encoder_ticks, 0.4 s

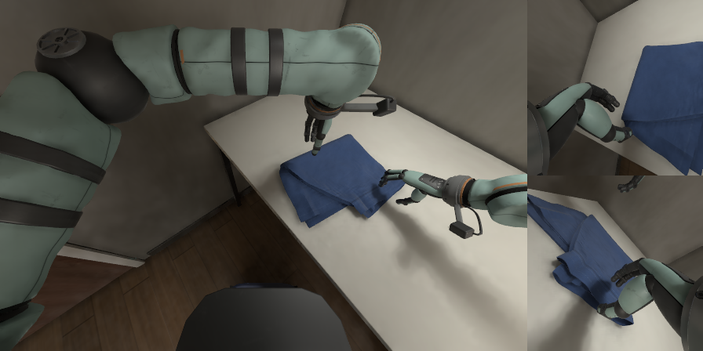R joints 40 117 -57 131 67 -4 27, 427 -346 809, 13 9 -99, 84 52 16, 45, tips 12 11 104, 18 68 105, 3 68 105. L joints 117 22 -76 85 113 -105 120, 495 -118 925, -26 1 -97, -97 4 26, 42, tips 13 -12 104, 18 -66 105, 3 -67 105. Torso joints 139. Base. Head 0 42. Camera 212 -2 1232, 54 0 -84, 0 -100 0
2498,3375,1394,3537,2807,1997,2358,45,12,11,104,18,68,105,3,68,105,3382,2293,1178,3012,3335,851,3410,42,13,-12,104,18,-66,105,3,-67,105,139,0,0,2048,2047,2525

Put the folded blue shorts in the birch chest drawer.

2508,3374,1385,3538,2793,1994,2372,45,13,10,104,18,68,105,3,68,105,3383,2293,1178,3011,3336,851,3410,42,13,-12,104,19,-67,105,3,-66,105,139,0,0,2048,2047,2525
